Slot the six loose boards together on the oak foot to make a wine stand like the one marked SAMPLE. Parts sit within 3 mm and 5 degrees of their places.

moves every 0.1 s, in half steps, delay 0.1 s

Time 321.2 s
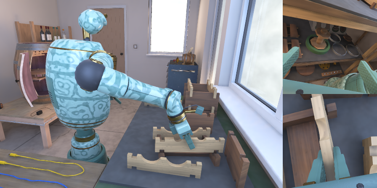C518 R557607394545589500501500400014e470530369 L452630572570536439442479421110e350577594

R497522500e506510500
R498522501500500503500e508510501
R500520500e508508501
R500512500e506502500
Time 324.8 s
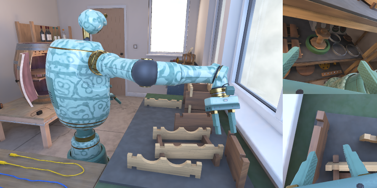C518 R584584383505589454401500488049e512531386 L452630572570536439442479421110e350577594

R529500491499536498500
R533502490499536498500
R533506490499534498500
R530514493499524498500
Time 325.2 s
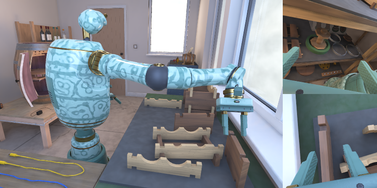C518 R590585382492589455401499515049e522537397 L452630572570536439442479421110e350577594

R525520492497512500500
R513514494
R504504499499500498500
hold
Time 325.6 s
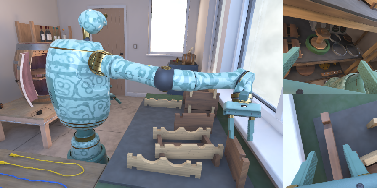C518 R594588381489588454402499521049e527539403 L452630572570536438442479421110e350577594

hold
R499518498
R497540497
R497554497
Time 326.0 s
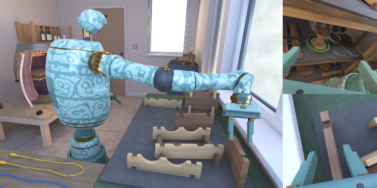C518 R593593381490588454402500521049e526540403 L452630572570536438442479421110e350577594

R499556498
R498546501
R498532501e503500503
R499516498e501498502
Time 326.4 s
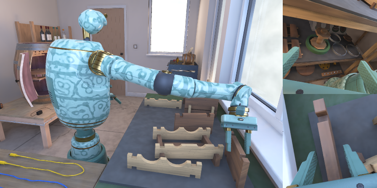C518 R593603381490588454402500521049e527543404 L452630572570536438442479421110e350577594

hold
hold
hold
R500498500500500500460
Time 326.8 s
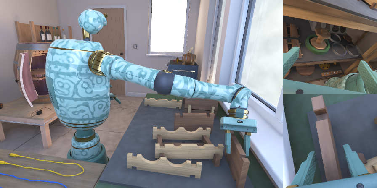C518 R593603380490588454402500521049e527543404 L452630572570536438442479421110e350577594

R500498500500500500460
R500500500500500500469
hold
hold
hold
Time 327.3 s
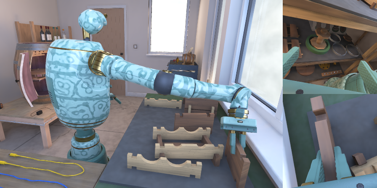C518 R593603380490588454402500521017e527543405 L452630572570536438442479421110e350577594

R500486500
R500464500
R497434500
R498408501
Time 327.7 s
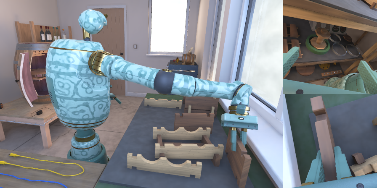C518 R593596380490588454402500521017e526540403 L452630572570536439442479421110e350577594

R493400514
R484408534500498500500
R472430557500490500500
R464460578500482500500
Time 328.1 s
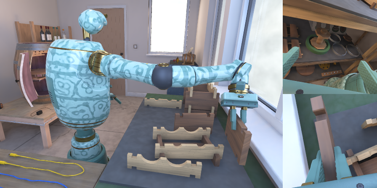C518 R590577387492588454402500518017e523535398 L452630572570536438442479421110e350577594

R458484590498478501500
R458500593500476503500
R464510578501482502500
R476520552501490502500
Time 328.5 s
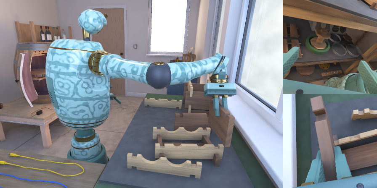C518 R582576406500588452400501501017e520534394 L452630572570536438442479421110e350577594

R485518529
R495510512501498502500
hold
hold
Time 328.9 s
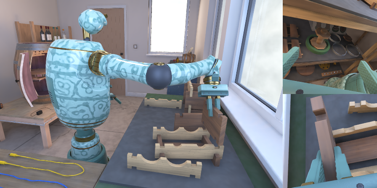C518 R581579409500588453400500499017e520534394 L452630572570536438442479421110e350577594

hold
R498514501
R498530501
R500532500
R500526500
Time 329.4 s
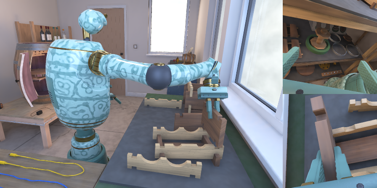C518 R581584409500588453400500499017e520535394 L452630572570536439442479421110e350577594

R498524501
R498522501
R498520501
R497518500
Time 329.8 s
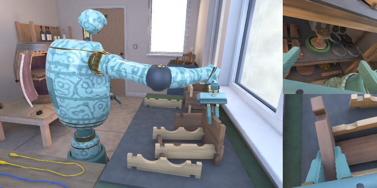C518 R581589409501588453400500499017e520536395 L452630572570536439442479421110e350577594

hold
R500502500
R500502500
hold
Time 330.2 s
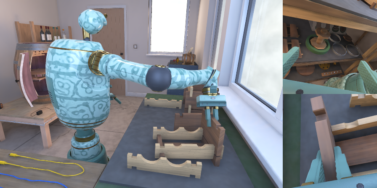C518 R580591409501588453400500499017e520537395 L451630572570535438442479421110e350577594

R500502500500498500532
hold
R499498498500500500500
hold
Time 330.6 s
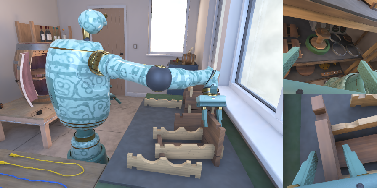C518 R581591409501588453400500498049e520537395 L452630572570536439442479421110e350577594

R498494501
R500474500
R500450500
R498430507500494500500
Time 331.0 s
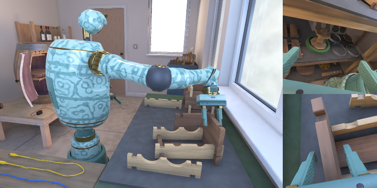C518 R581587409501588453400500499049e520536394 L452630572570536438442479421110e350577594

R497422515500488500500
R497442521500478500500
R498472528500468500500
R499488530500464500500
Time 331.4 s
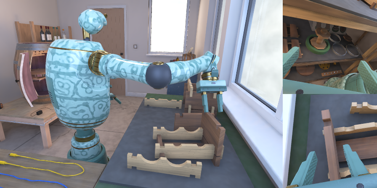C518 R580574413507588454401501486049e519533394 L452630572570535438442479421110e350577594

R496494529500464500500
R496494529500464500500
R497496531500464500500
R497498531501464502500
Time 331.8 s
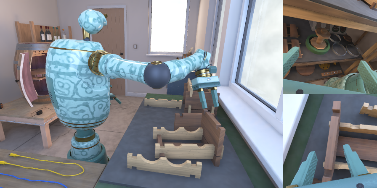C518 R580572420520588457409501459049e518533392 L452630572570535438442479421110e350577594

R497498531501464502500
R496498532500464500500
R496500532500464500500
R496500532500462500500
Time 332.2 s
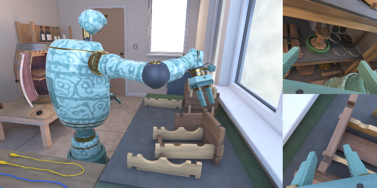C518 R579572427530588464423500436049e517533391 L452630572570536438442479421110e350577594

R496500532501462502500
R496500532501464502500
R496502532502464499500
R496504535502464499500
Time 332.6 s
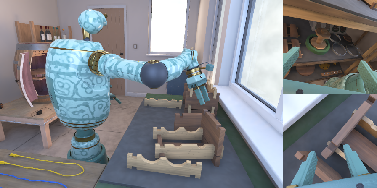C518 R578572434538589474445500417049e515532389 L452630572570536438442479421110e350577594

R494504534500464500500
R496506532501464502500
R495508531501464502500
R495510531500464500500
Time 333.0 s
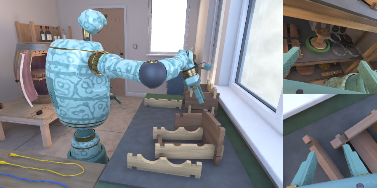C518 R577574442544589486469500405049e514532388 L452630572570536438442479421110e350577594

R495514531500462500500
R493520529503464500500
R495526525503468500500
R496532517500476500500
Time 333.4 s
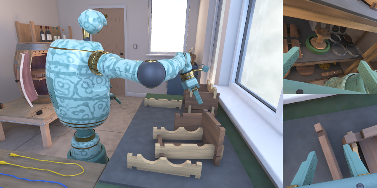C518 R576578448546589498496500400049e513531387 L452630572570536438442479421110e350577594

R496534508500486500500
R498522504
hold
R497500500500500500500
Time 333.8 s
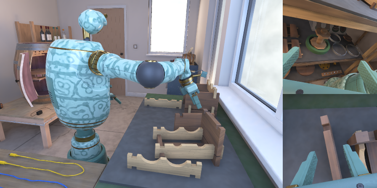C518 R576583450546589502505500400049e512531387 L452630572570536439442479421110e350577594

R499500498
R500504500
R503524500
R504548502
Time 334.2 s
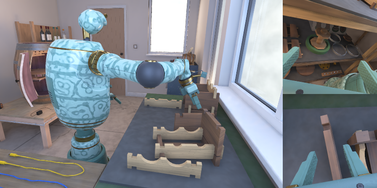C518 R576584450546589502505500400049e513532387 L452630572570536438442479421110e350577594

R501568502
R500576500
R500562500
R498542501
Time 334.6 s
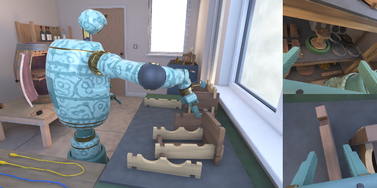C518 R577599450546589502505500400049e514535389 L452630572570536439442479421110e350577594

R498520501
R499506498
hold
R500498500
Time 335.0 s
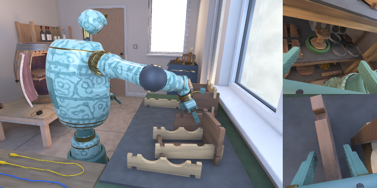C518 R576603450546589502505500400049e515535389 L452630572570536438442479421110e350577594

R500498500500500500460
R500498500500500500460
R500498500500500500465
hold
